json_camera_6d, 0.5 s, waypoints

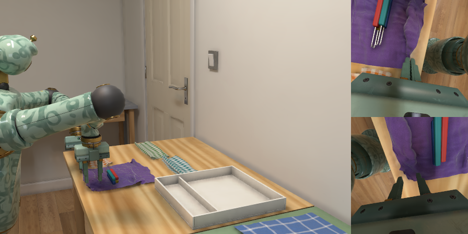R -285 212 1288, 0 98 22, 92 -9 39, 35. L -365 193 1456, 18 96 -21, -92 9 -38, 2. Base. Camera 521, -1 -98 -21
{"right": {"position": [-0.285, 0.212, 1.288], "rotation": [-0.397, -0.197, 0.896, 0.918, -0.087, 0.387], "gripper": 0.035}, "left": {"position": [-0.365, 0.193, 1.456], "rotation": [0.347, -0.265, -0.900, -0.920, 0.089, -0.381], "gripper": 0.002}, "base": [0.000, 0.000, 0.000]}

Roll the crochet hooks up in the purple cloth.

{"right": {"position": [-0.291, 0.219, 1.282], "rotation": [-0.397, -0.196, 0.897, 0.918, -0.085, 0.388], "gripper": 0.035}, "left": {"position": [-0.365, 0.193, 1.456], "rotation": [0.347, -0.264, -0.900, -0.920, 0.089, -0.381], "gripper": 0.004}, "base": [0.000, 0.000, 0.000]}
